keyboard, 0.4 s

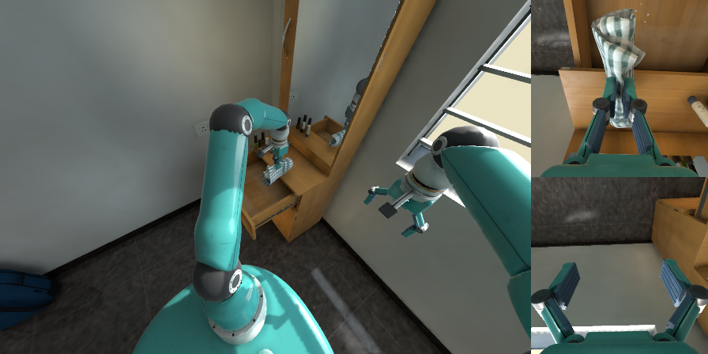R 313 423 214, 0 100 0, -55 0 83, 96. L 54 595 562, 0 100 0, -56 0 83, 7. Camera 1460, 0 77 64, 100 0 0

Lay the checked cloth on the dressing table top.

L> d94 f6 w10 x3
